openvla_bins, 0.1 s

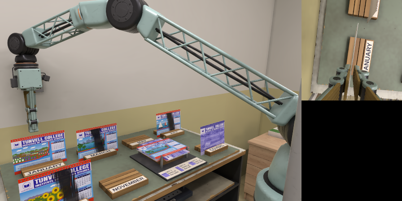R -498 110 923, 4 99 12, 63 7 -77, 8. Camera 498, 2 -98 -20

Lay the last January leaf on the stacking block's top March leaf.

131 133 131 128 128 128 13
